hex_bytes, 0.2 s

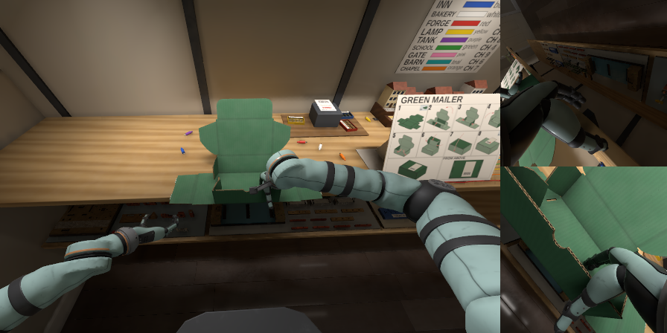R 56 490 339, 1 99 -16, -19 16 97, 81, tips 12 -16 99, 18 88 105, 4 90 105. L -278 523 268, -20 44 88, -94 -34 -5, 65, tips 13 0 105, 17 -78 105, 3 -78 106. Base. Head -3 39. Camera 1363, 1 72 69, 100 -1 0

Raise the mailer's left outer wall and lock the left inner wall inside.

80C7D777F8008008000008008008008008008008008008008017FB80480080080032C800800800800800800800800800800800800800800
